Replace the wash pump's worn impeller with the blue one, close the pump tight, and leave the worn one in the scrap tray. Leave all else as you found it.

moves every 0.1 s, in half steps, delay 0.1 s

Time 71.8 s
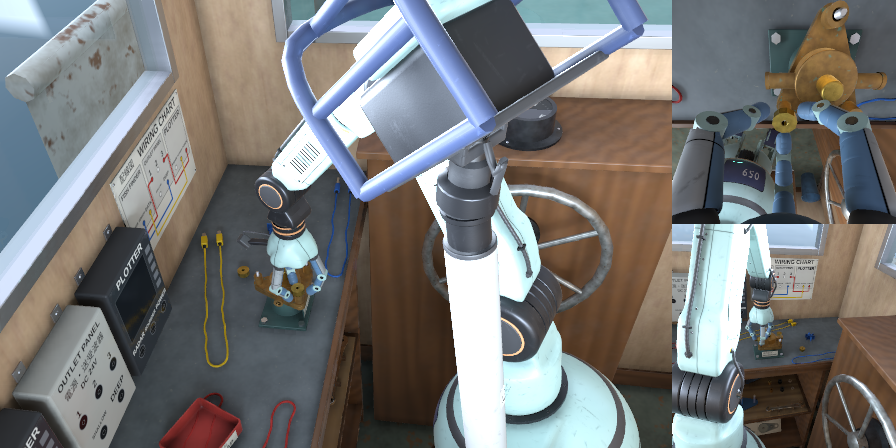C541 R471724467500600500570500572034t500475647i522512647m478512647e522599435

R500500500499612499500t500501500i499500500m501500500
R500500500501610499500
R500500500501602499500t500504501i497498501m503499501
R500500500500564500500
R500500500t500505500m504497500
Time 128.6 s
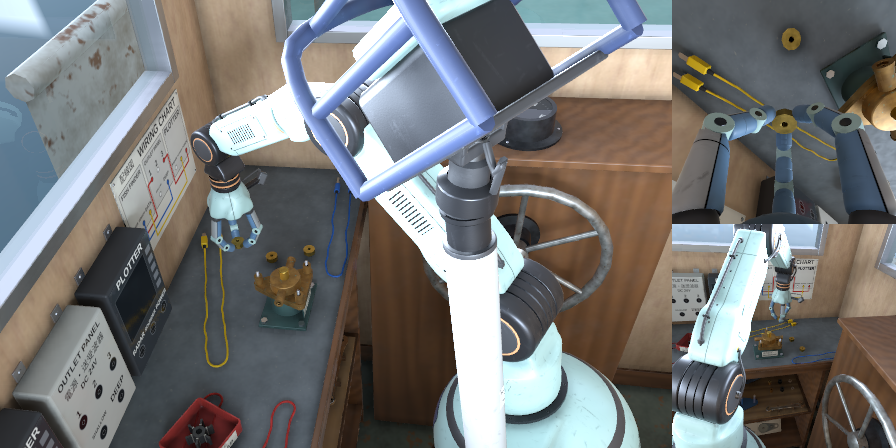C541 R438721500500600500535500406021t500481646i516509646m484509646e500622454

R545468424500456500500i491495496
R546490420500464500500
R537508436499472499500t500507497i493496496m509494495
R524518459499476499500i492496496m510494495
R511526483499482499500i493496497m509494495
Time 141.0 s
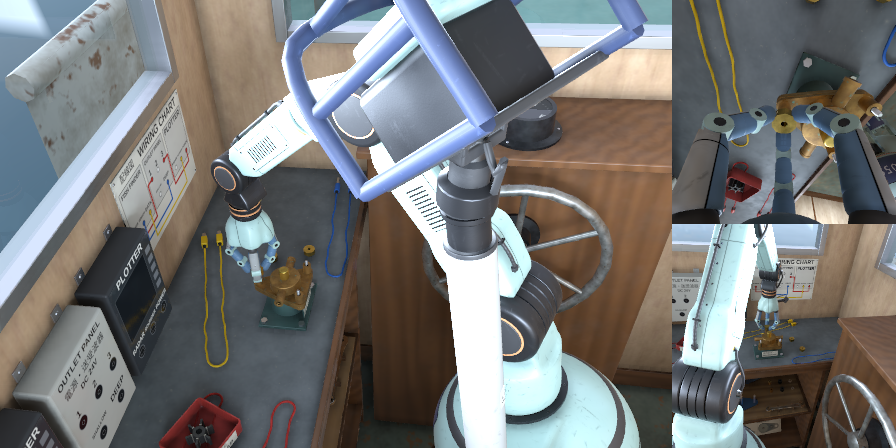C541 R450724481500600500595500468021t500482646i516509646m483509646e508609444

Rt500505498i492497497m507496497
Rt500502499i497498499m503498499
R500498500500492500500t500499500i501500500m499500500
R500500500500452500500t500496500i503501500m498501500
R500500500500412500500t500495500i504502500m497502500
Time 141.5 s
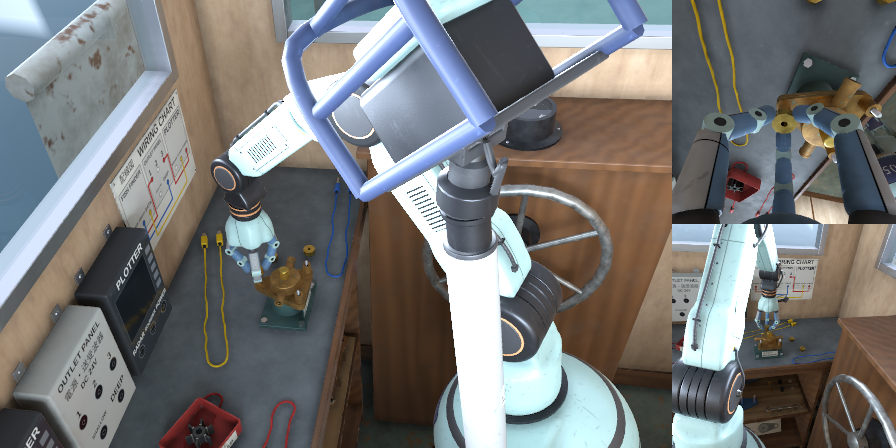C541 R450724481500600500595500470023t500481646i516510647m482510646e508609444

R500500500500394500500
R500500500500390500500i503501500m498502500
R500500500501388501500t500499500i502501500
R500500500500390503500t500499500i502501500m499501500
R501500499499388501500
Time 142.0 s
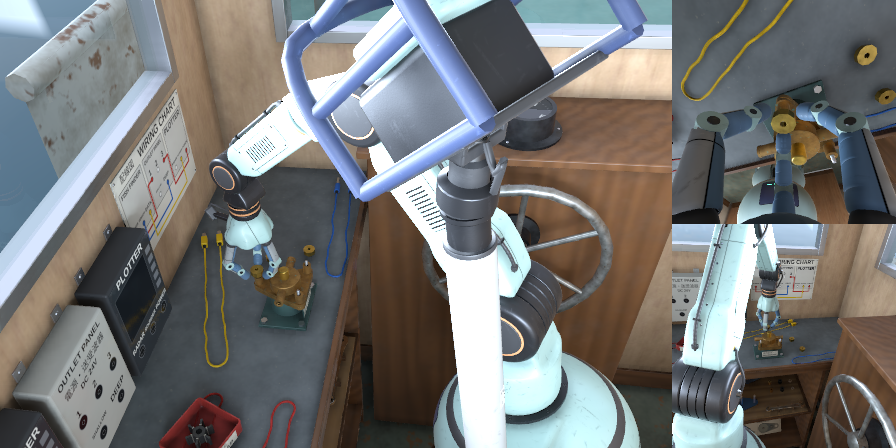C541 R450724481500600500580500559032t500476646i521512647m479512646e508610444

R500500500500390500500
R500500500501390501500t500499500
R500500500501388501500
R500500500500390500500
R500500500500390500500
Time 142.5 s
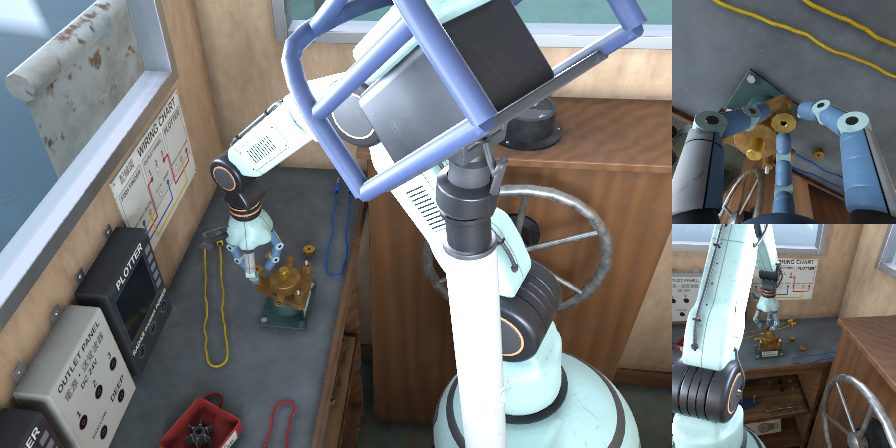C541 R450724481500600501489499599034t500475646i522513647m478512646e508609444

R500500500499390501500
R500500500499390501500
R500500500501388501500
R500500500501390501500
R500500500500388500500
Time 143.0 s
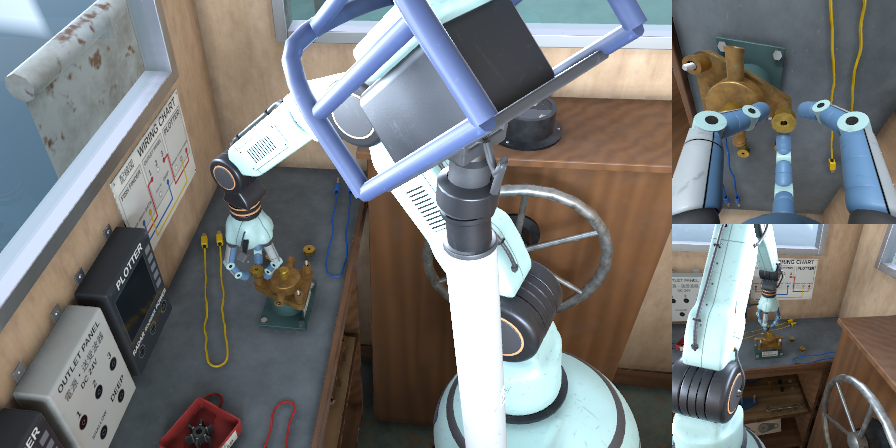C541 R450724481500600500409500541034t500475646i522513647m478512646e508609444

R500500500500390500500
R500500500501390501500
R500500500501388501500
R500500500500388500500
R500500500500390500500
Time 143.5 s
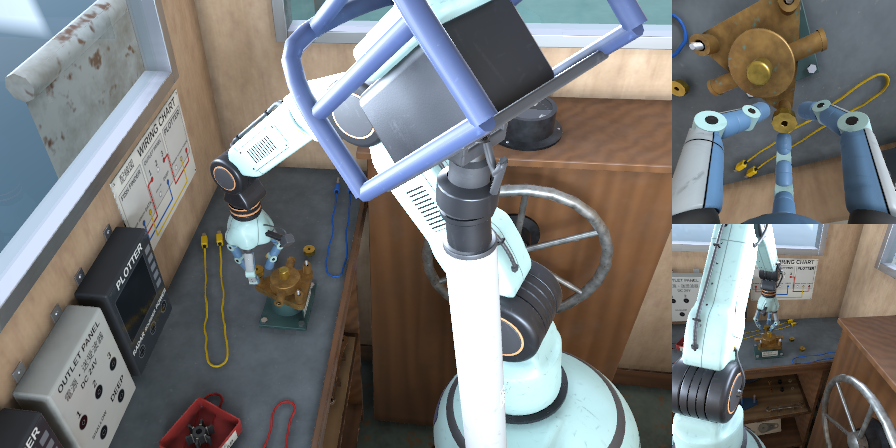C541 R450724481500600500419500442034t500475646i522513647m478512646e508609444

R500500500499390501500
R500500500500390503500i499500500m501500500
R500500500501390501500t500503499i495497498m505498498
R500500500501388501500t500499500i499500500m500501500
R500500500500390500500t500503500i496498499m504498499
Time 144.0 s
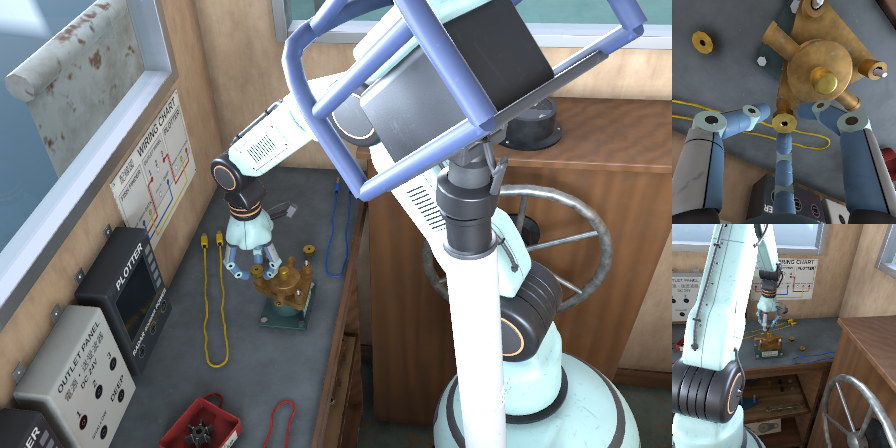C541 R450724481500600500509500400033t500475646i521512646m479512646e508609444

R500500500500396500500t500503501i498499501m502499501
R500500500501436501500i497498501
Rt500504501i497498501m502498501
Rt500505500i496498500m503498500
R500500500500510500500t500502499i497498498m502499499
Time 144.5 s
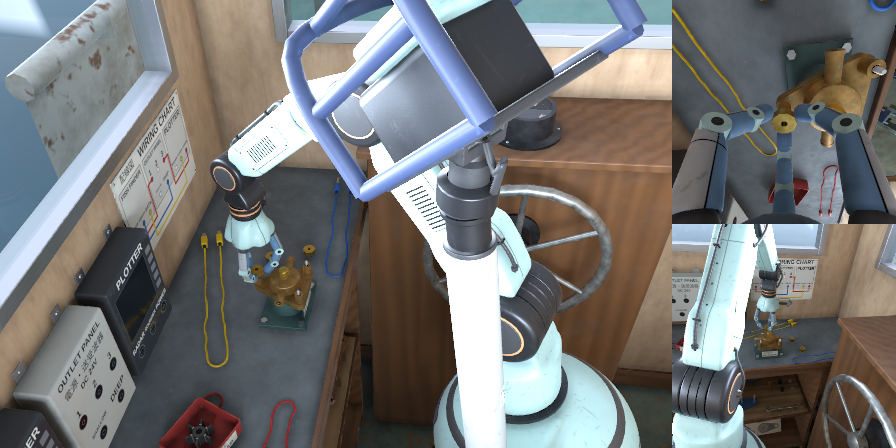C541 R450724481500600500571500429025t500479647i518510647m482510647e508609444

R500500500499548499500t500504498i493496497m506497497
R500502500499588499500t500506496i490494494m509494495
R499500501500606500500t500504497i492497496m506495496
R500500500500612500500t500504498i492497496m506494497
R499500501499612499500t500505498i491496496m507494496
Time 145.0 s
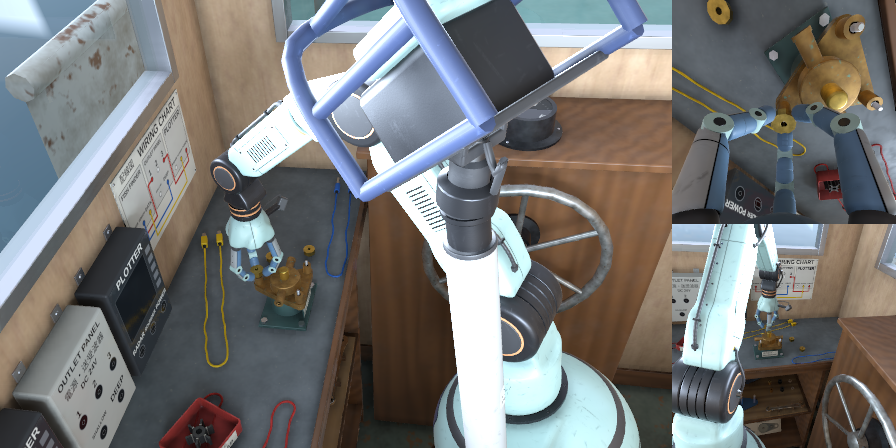C541 R450724481500600500523500403022t500481646i517509646m484510646e508610444

R499498501499610499500t500506498i490496496m508493496
R499498501501610499500i489496495
R499500501501612499500
R499500501499612499500
R500498500499612499500m508493496
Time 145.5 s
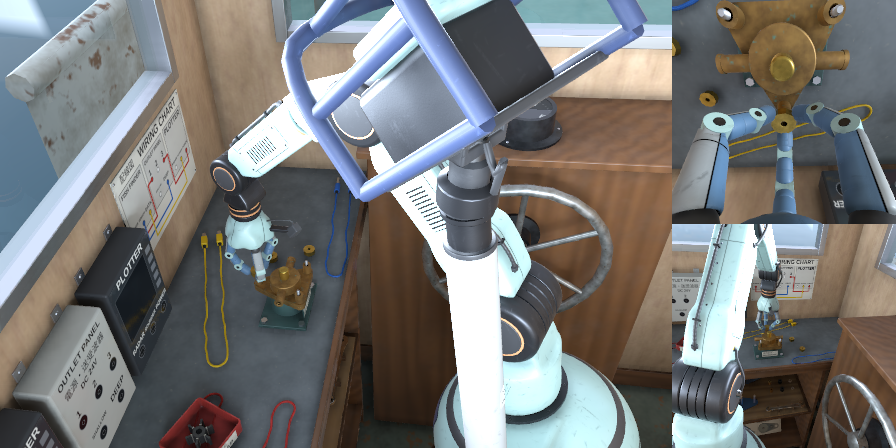C541 R450724481500600500428500430021t500481646i516509646m485510646e508610444

R501500501500610500500
R501500501500610500500
R501498501499612499500
R501500501499612499500
R501500501499610499500
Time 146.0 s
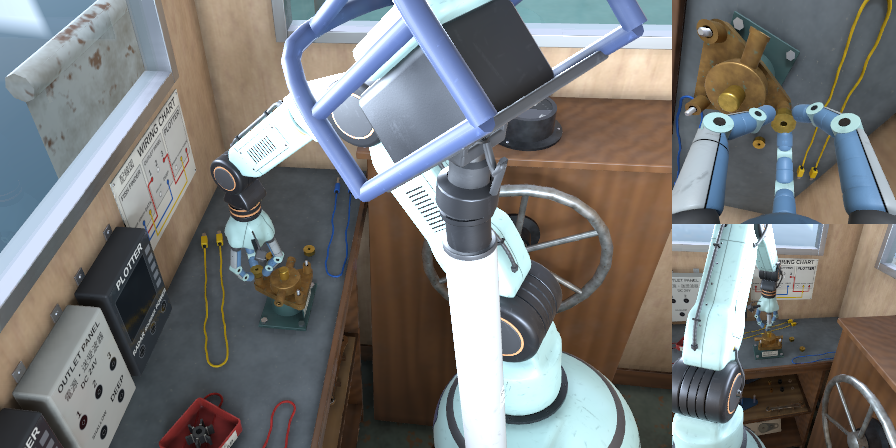C541 R450724481500600500404500528021t500481646i516509646m485510646e508610444

R500498500500612497500m507492495
R500500500500610497500
R500500500500610500500
R503498500500612500500
R503498500500612500500
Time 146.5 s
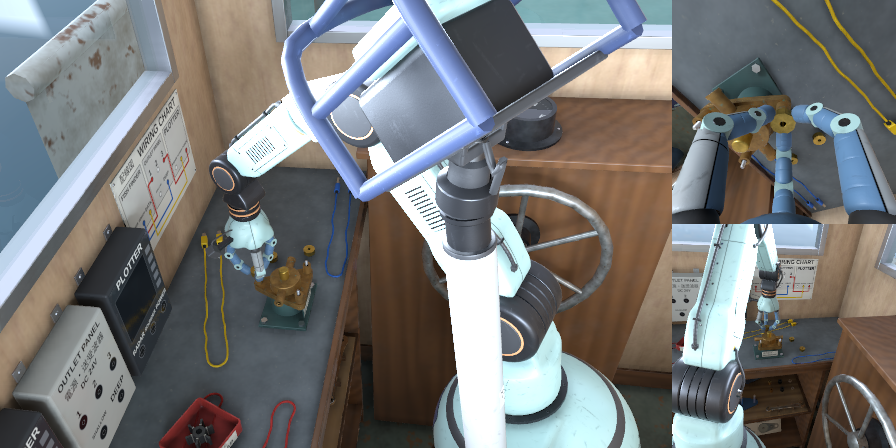C541 R450724481500600500474500597021t500481646i516509646m484509646e508610444

R501500499499610499500
R501498499499610499500
R501498499499610499500
R501500499501610499500
R499500499501612499500
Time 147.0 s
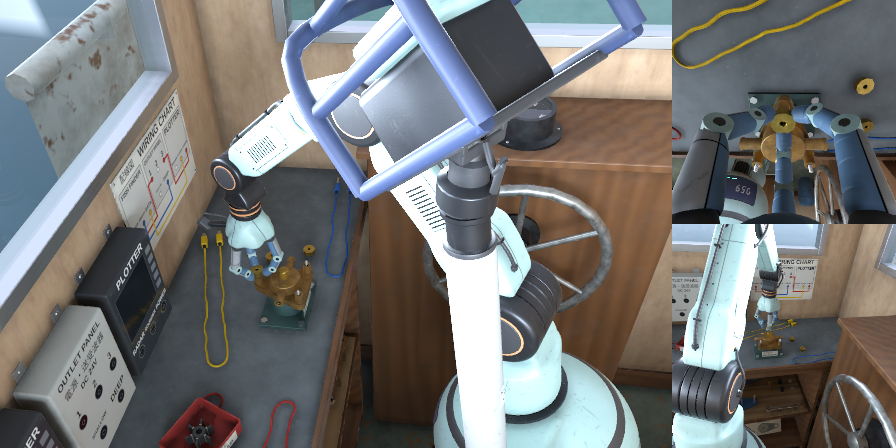C541 R450724481500600500570500572021t500481646i516509646m484509645e508610444

R499498499499612499500
R499498499499612499500
R499500499501602499500
R499498499500564500500
R499498499500524500500
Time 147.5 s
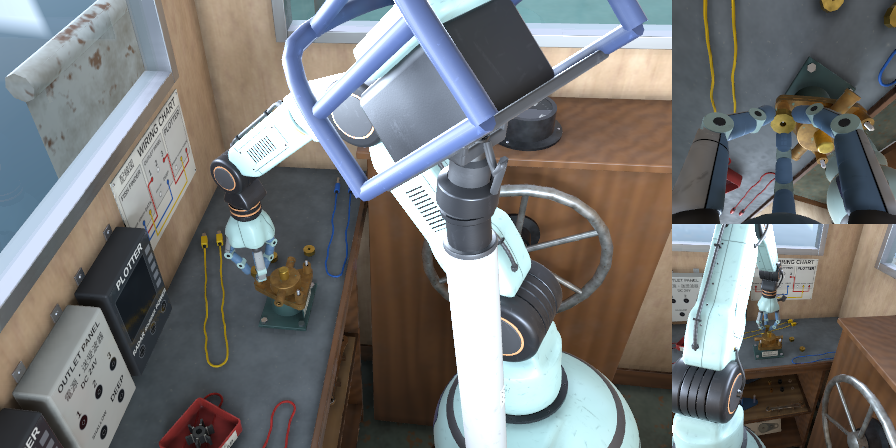C541 R450725481500600500598500478021t500481646i515509646m484509646e508610444

hold
hold
R499498499500498500500t500505498i493497497m506494497
R497498500500490500500t500502499i497499499m502498499
R497500500499454501500t500499500i501501500m499501500
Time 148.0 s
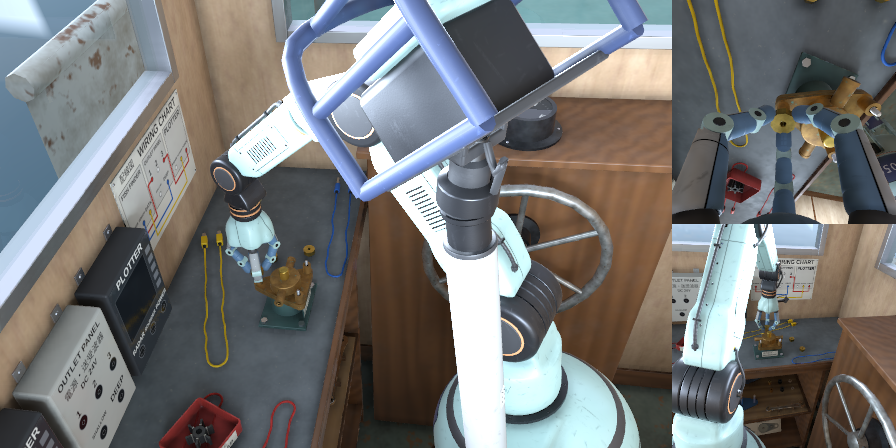C541 R450724481500600500595500469022t500481646i516509646m484509646e508610444

R499500499499418501500t500496500i503501500m497501500
R500500500501400501500t500495500i504501500m496502500
R500500500501396501500m497502500
R500500500500394500500i503502500
R500500500500396500500t500498500i503501500m498502500
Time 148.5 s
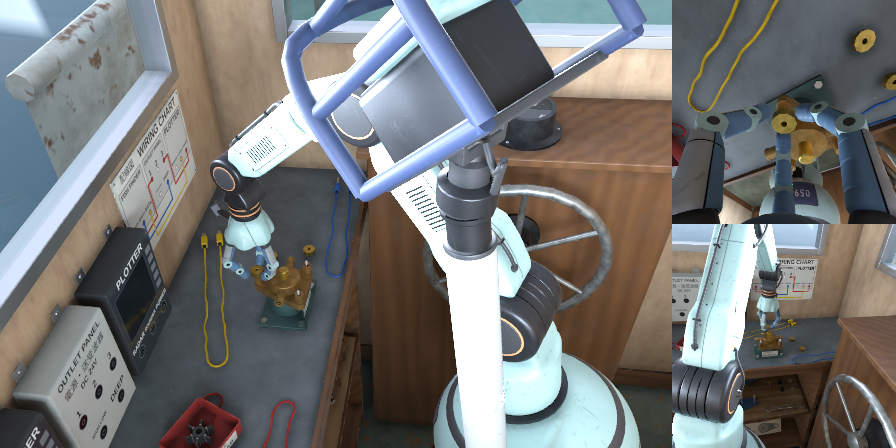C541 R450724481500600500589500546031t500476646i520512646m479511646e508610444

R500500500499396501500
R500500500499396501500
R501500501500396503500t500499501m499501501
R500500500501396501500
R500500500501396501500
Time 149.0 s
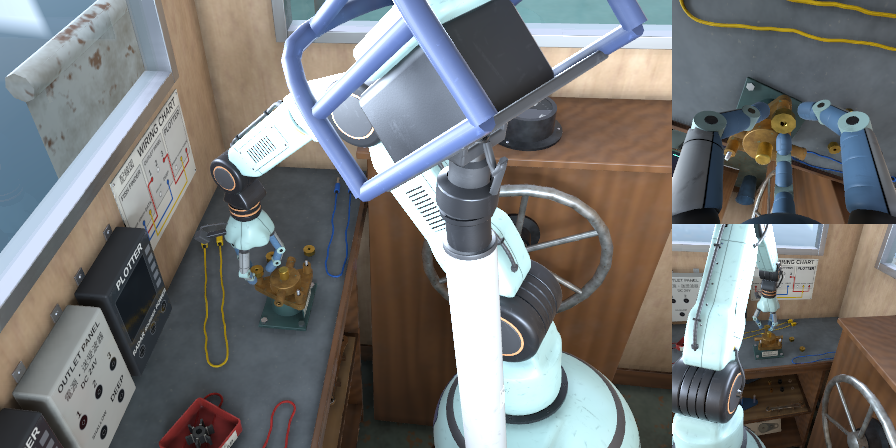C541 R450724481500600500512500599036t500474646i522513646m478513646e508610444

R500500500500396500500
R500500500500398500500
R500500500500396500500
R500500500499396501500
R500500500499394501500
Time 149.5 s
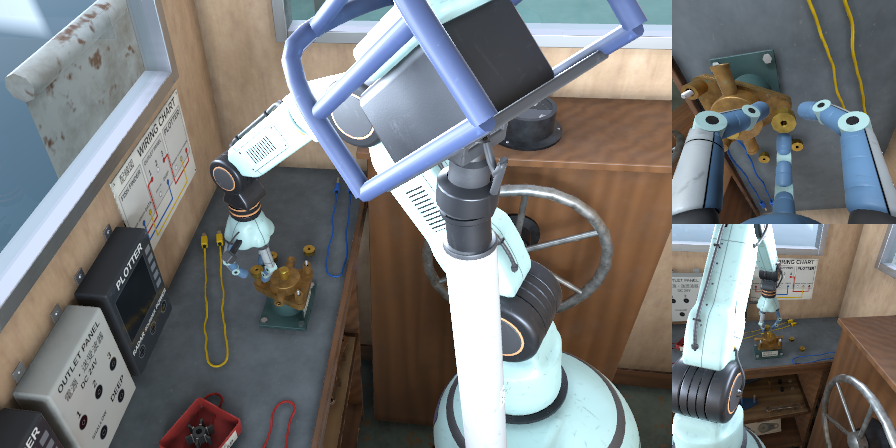C541 R450724481500600500424500565036t500474647i522513646m477513647e508610444

R500502500501396501500
R500502500501396501500
R500500500500398500500
R500500500500396500500
R500500500501396501500
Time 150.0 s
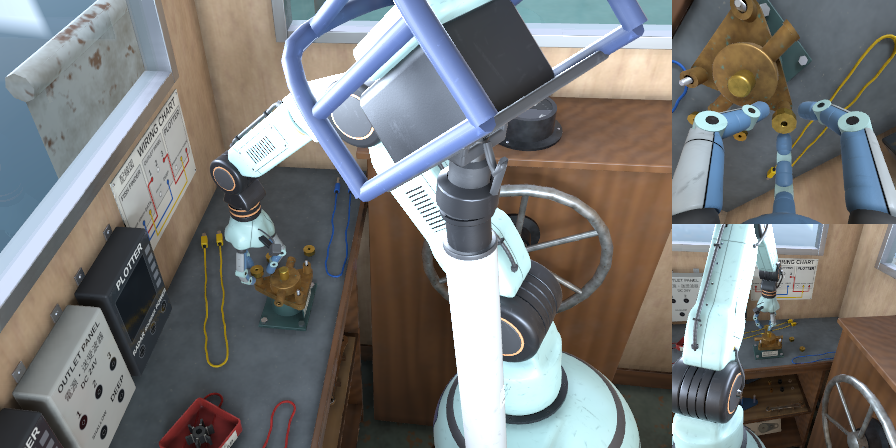C541 R450725481500600500403500474036t500474647i522513646m477513647e508610444

R500500500500396503500
R500500500500398500500
R500500500500404500500t500506500i496498500m505497500
R500500500500440500500
Rt500506500i496498500m505497500
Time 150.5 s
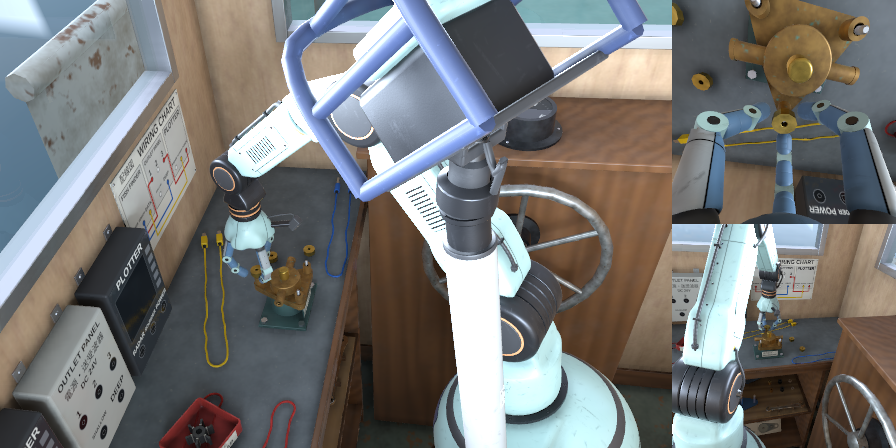C541 R450725481500600500461500408032t500477647i521512646m479512647e508610444

Rt500505500i496498500m505497500
R500500500500502500500t500504500i496498500
Rt500502499i499500500m502499499
Rt500510494i488493493m514492492
Rt500519489i478487485m524486484
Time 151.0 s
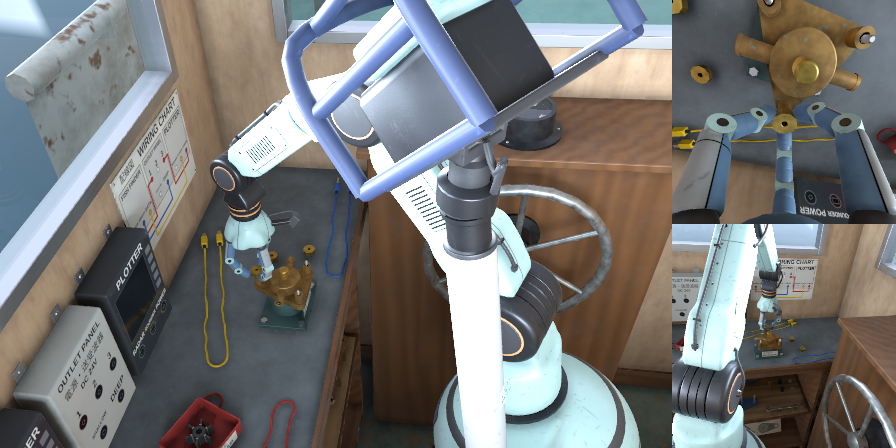C541 R450724481500600500464500407023t500481647i518510647m483510647e508610444

Rt500521489i475485483m526484482
R500498500500508500500t500521489i475485483m526484482
R500498500500542500500t500517491i480487487m521486486
R500498500500578500500
R500498500500594500500
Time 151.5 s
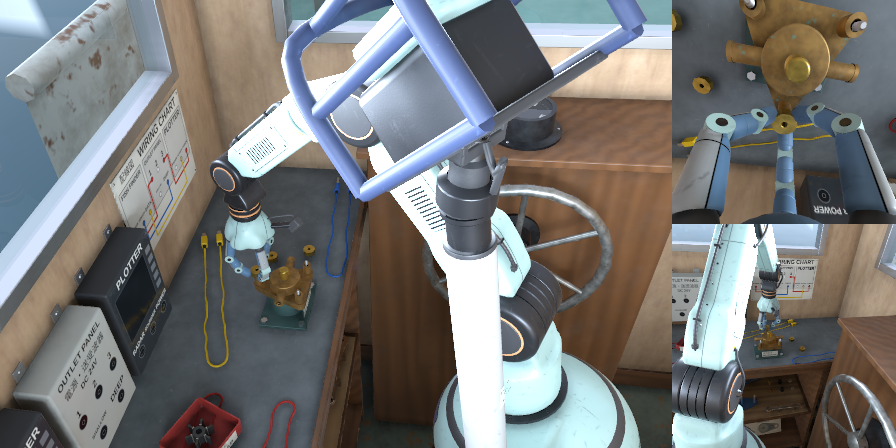C541 R450725481500600500445500417020t500483646i516509645m485510646e508610444

R500498500500596500500t500520490i476486485m523484484
R500498500499598499500t500522488i473485482m526482481
R500498500499598499500t500524486i471483479m529481478
R500498500500598500500
R500498500500598500500m528481478
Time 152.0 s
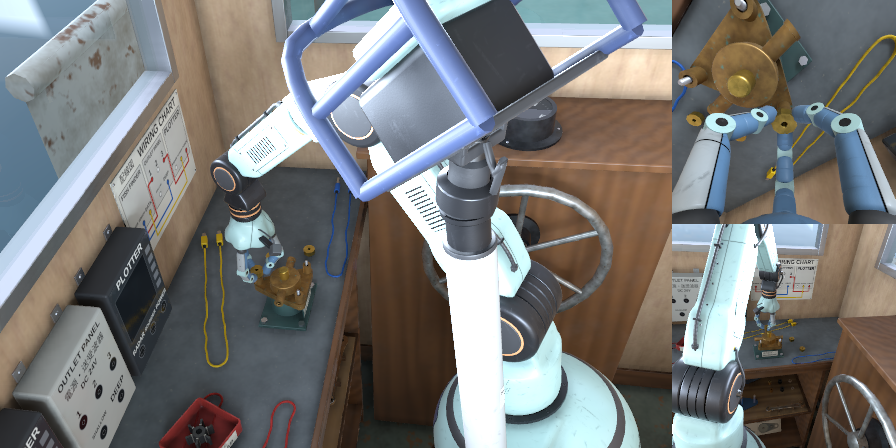C541 R450725481500600500400500493019t500483646i516509645m486510646e508610444

R500498500499598499500t500525485i471484479
R500498500499600499500
R500498500500598500500
R500498500500594500500t500520489i477487485m521483484
R499498499499580499500i475488485m520481484
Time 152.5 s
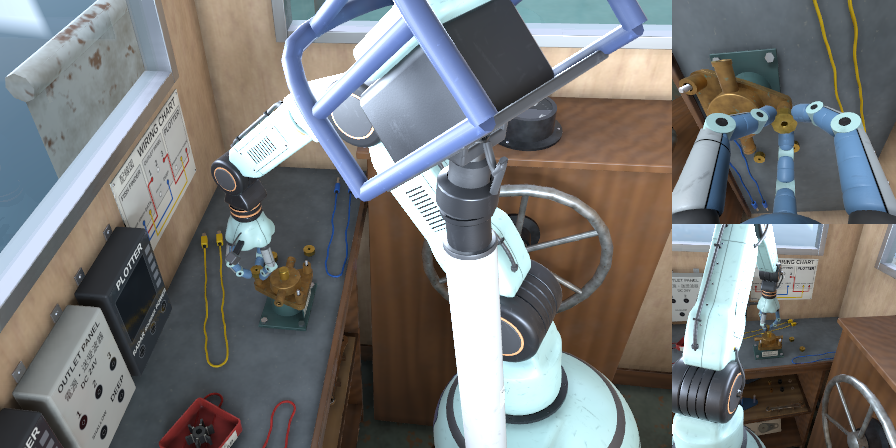C541 R450725481500600500433500574019t500483646i517507645m487511646e508610444

R499498499499562499500t500523488i471489482m522478482
R497498500500542500500t500525485i468488478m524477478
R499500499500484500500i467489478m524476479
hold
Ri467488478
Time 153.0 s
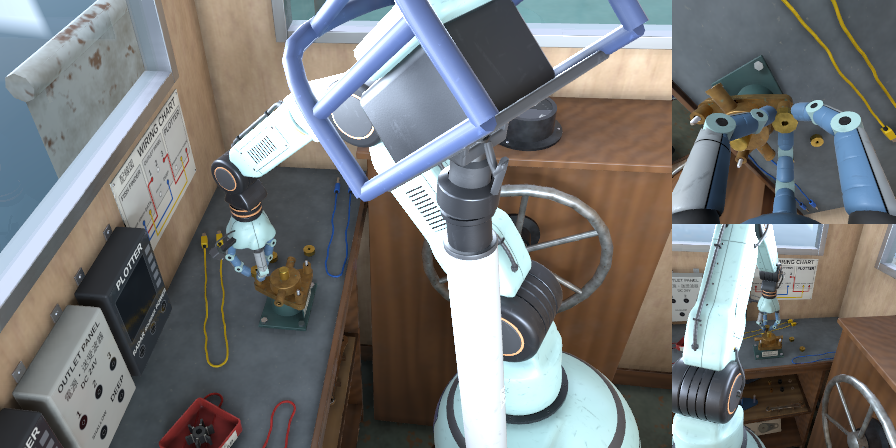C541 R450725481500600500455501589019t500483646i517508645m486510646e508610444

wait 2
Rt500516492i479492489m517487489
R500500500t500503499i496498499m503497499
Rt500498500i501501500m499501500
R500498500500498500500t500496500i503502500m497501500
R500486500500490500500t500492500i506504500m492503500
R500470500500480500500t500491500i508506500m490504500
R500458503500470500500i504504500m492503500
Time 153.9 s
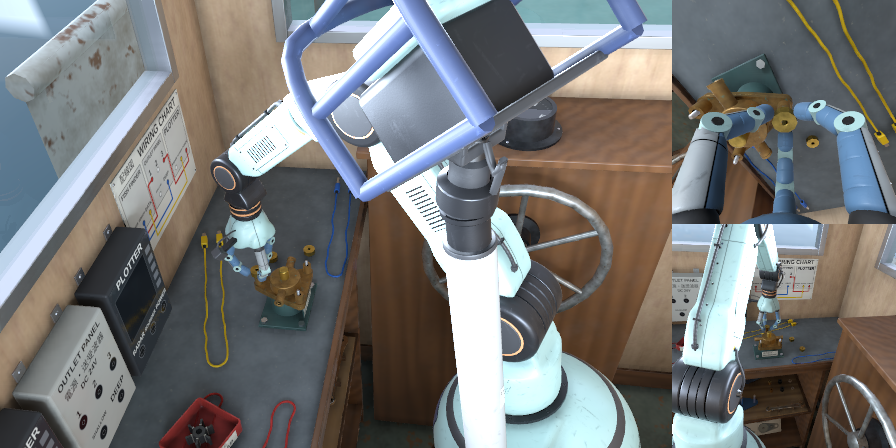C541 R450724481500600500451501587028t500478646i520510646m483512646e508609444

R502458510500462500500t500497500m496501500
R502470537500454500500
R503486568500444503500
R505498589500436503500
R506506597501430501500
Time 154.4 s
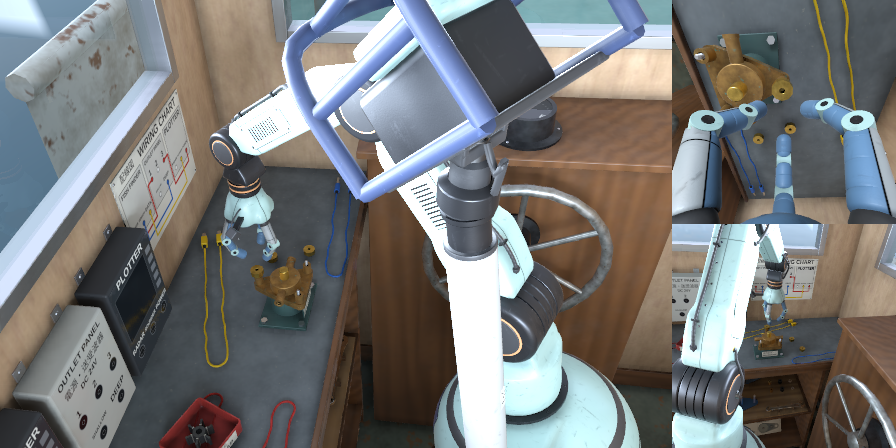C541 R451715489500600500421500562041t500471646i525514646m475514646e511608445

R505524595501418501500
R504544585501410501500
R503566559503414500500
R503578535503420500500
R503568514501442501500
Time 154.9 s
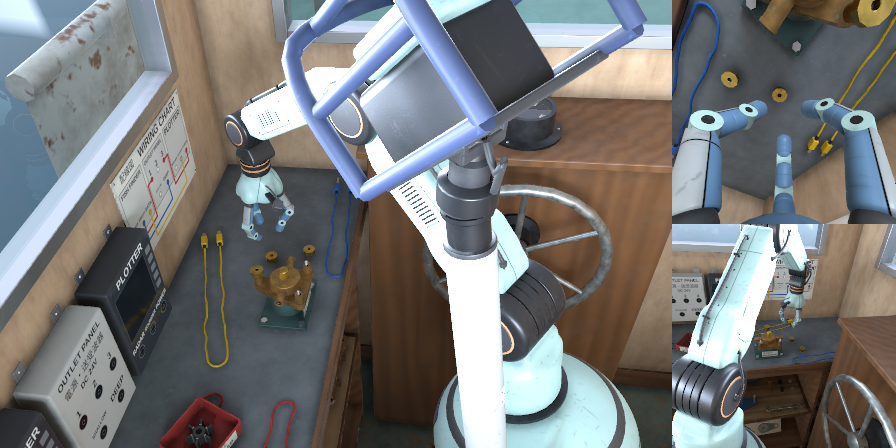C541 R452724511500600499400500491041t500471646i525514646m475514646e506620459

R502548504501462501500
R500524500501482501500
hold
hold
hold
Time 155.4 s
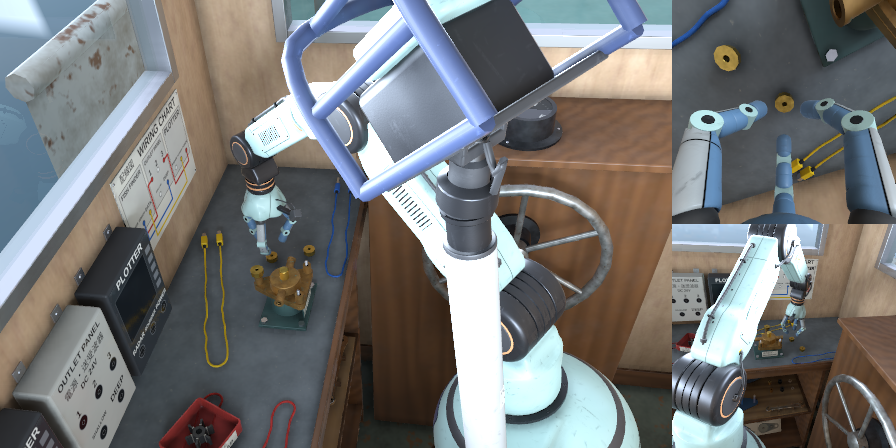C541 R452735513500600500408500461041t500471646i525514646m475514646e503625462

R500516500
R500532500
R501538499
R501538499t500503500i497499500m503499500
R500534500t500503499i497498499m504498499
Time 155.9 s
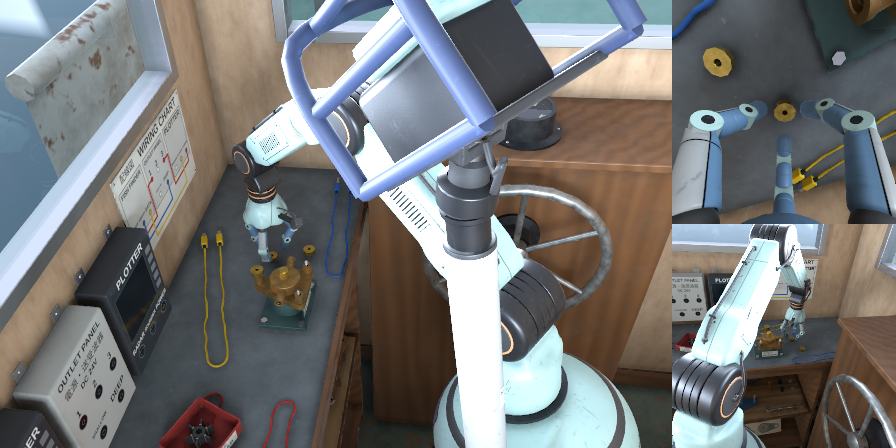C541 R452741513500600500408500461041t500471646i525514646m475514646e502627463

R500526500t500504500i497499500m503498500
R500516500t500506500i496498500m504497500
Rt500503499i497498499m503498499
Rt500503501i498499501m503499501
Rt500504501i497499501m503498501
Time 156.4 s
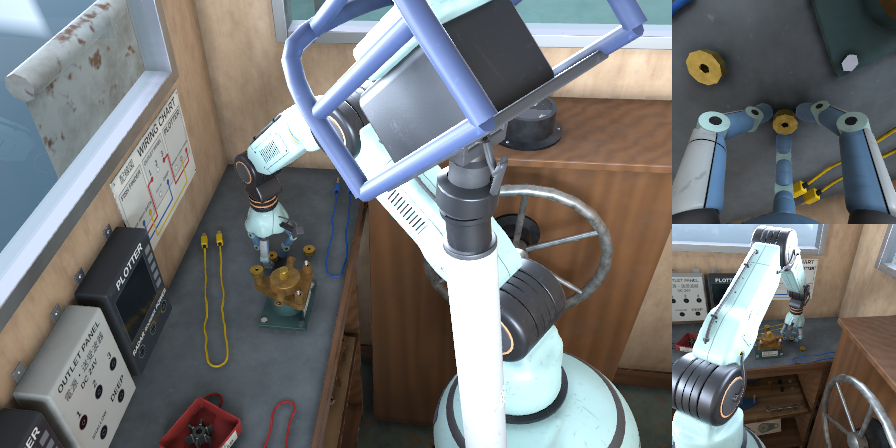C541 R452746513500600500408500461029t500478646i520511645m480511646e500630465

Rt500503501i498499501
Rt500505500i496498500m505497500
Rt500501499i499499499m502499499
Rt500504498i495497498m506497497
Rt500507497i491495496m510495495
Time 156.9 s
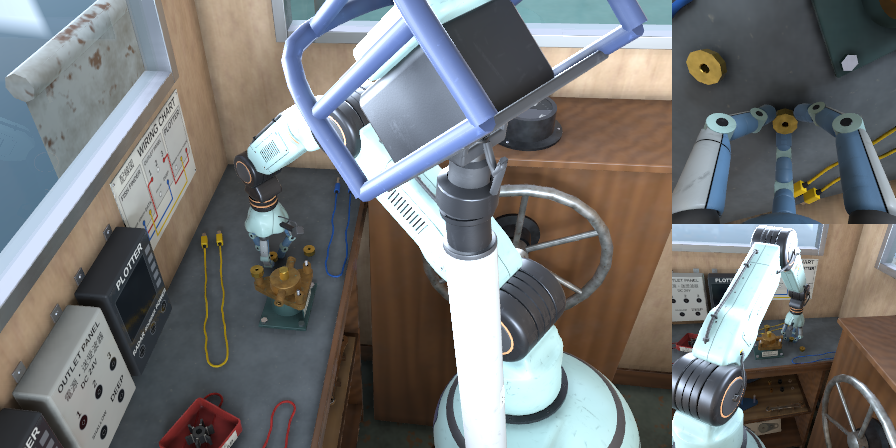C541 R452746513500600500408500461024t500481647i518510647m483510647e501630465

Rt500509496i489494495m511494494
R499500499500498500500
hold
hold
hold
R501482501500490500500
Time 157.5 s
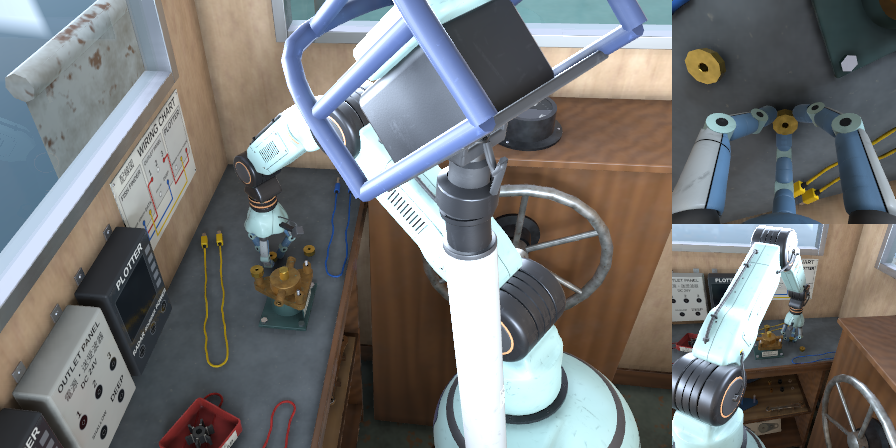C541 R452746513500600500408500460021t500483646i517510646m484509646e500630465

R500460500500476500500
R500436500500460500500
R501416499501444501500
R504402493501432501500
R508404480500424500500
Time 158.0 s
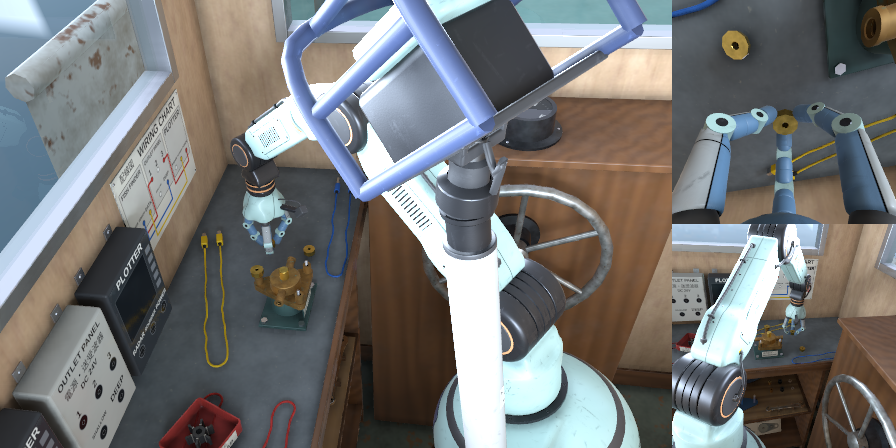C541 R452733513500600500423500436021t500483646i517510646m484509646e504624461

R518422454500418500500
R528444428500414500500
R536468411500418500500
R540488403500426500500
R540498403500430500500
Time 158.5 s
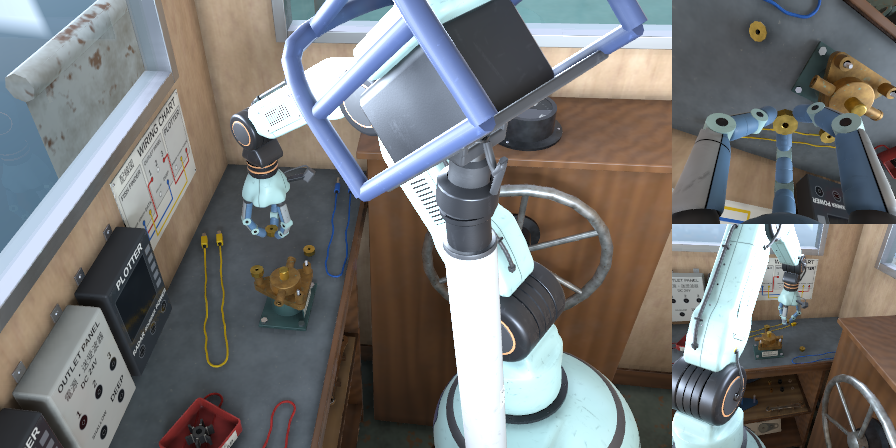C541 R458715498499600500488500401021t500483646i517510646m484509646e514608449

R538498402499432499500
R538498402499434499500
R537500409500436500500t500507497i489495495m510493495
R528508431500446500500
R518518457499458499500
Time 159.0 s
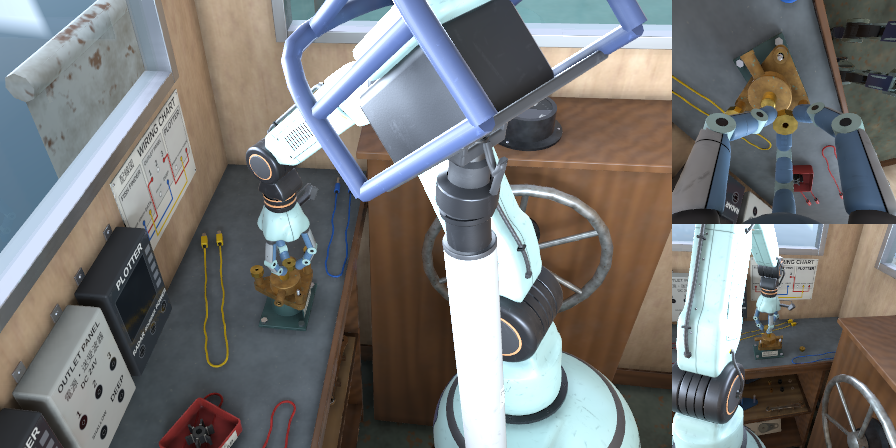C541 R469715472499600501550501413021t500483646i517510646m484509646e524598434

R508526480499468499500
R501526496500480500500
R500518500500490500500
hold
hold
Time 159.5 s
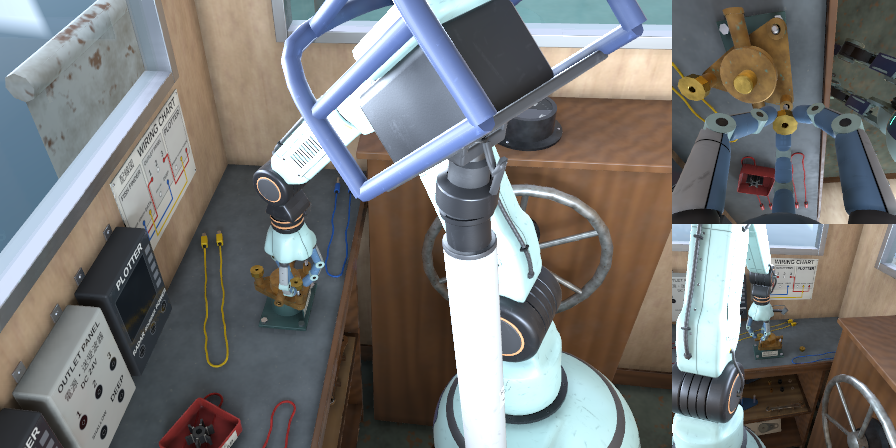C541 R471720467500600501571500429021t500483646i516510646m483509646e524598434

hold
R501500501
R503504506
R503506506
R501508501
R500510500
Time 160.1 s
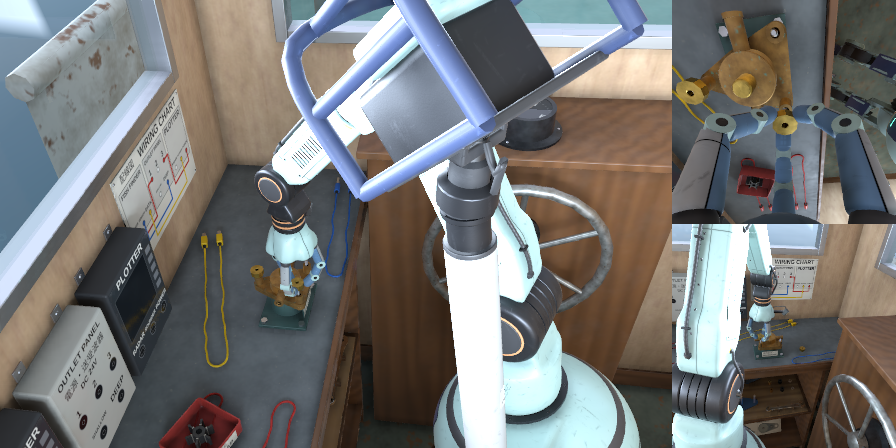C541 R471721467500600500570500429021t500483646i516510646m483509646e523598434

R500512500
R500510500m511495495
R500510500
R500508500
hold
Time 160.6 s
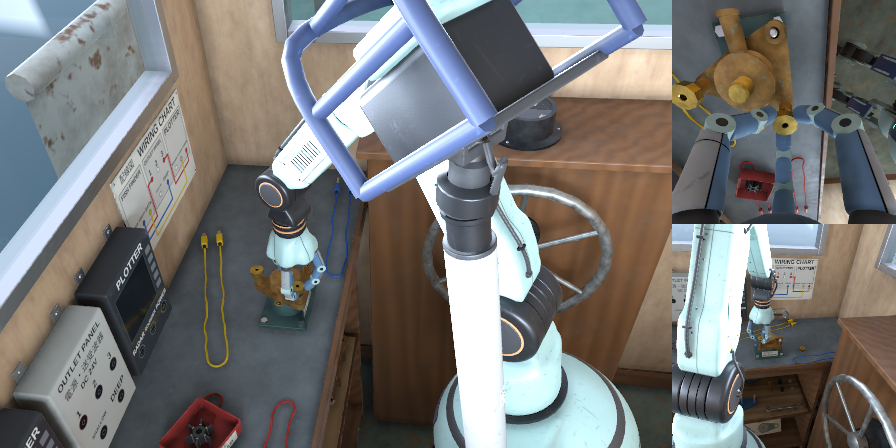C541 R471724467500600500570500429021t500483646i516510646m483509646e522599435

hold
R501500501500546500500
R503500500499592499500
R501502499499608499500
R501502499500610500500
